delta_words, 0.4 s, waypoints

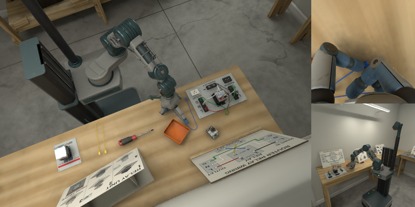R 7 1139 431, 8 99 -9, 75 0 66, 5, tips 0 -11 130, -24 0 98, 0 13 130, -126 0 136. Base. Camera 1996, -7 92 38, 100 7 0

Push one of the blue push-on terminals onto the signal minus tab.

R up 19 tipaway 0 close 1t500500500i500500500m500500500r500500499 B500500500
